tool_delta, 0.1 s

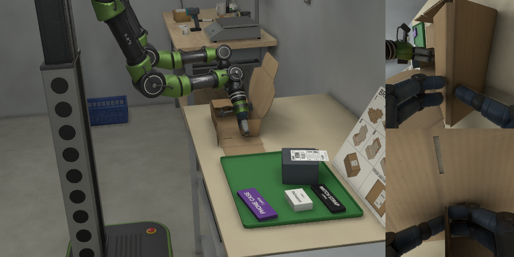R 169 763 1772, 18 98 3, -5 -3 100, 0, tips 0 -10 127, 12 5 129, -12 5 129. L 135 695 2015, 12 46 -88, 4 88 47, 12, tips 0 16 130, 12 -14 131, -12 -14 130. Base. Camera 1589, -2 38 93, 100 5 0

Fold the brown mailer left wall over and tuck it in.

R503499510500500500500t500511493i500491495m500491495 L500500501500500500499t500500501i500501499m500500500 B500500500
